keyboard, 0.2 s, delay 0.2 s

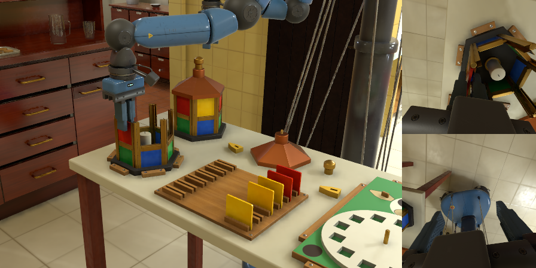R 40 321 1689, 0 100 0, 31 0 95, 94. L -185 410 1066, 0 100 0, 66 0 75, 13. Base. Camera 526, 0 38 93, 100 -1 0

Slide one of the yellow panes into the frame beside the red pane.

L> r6 z7
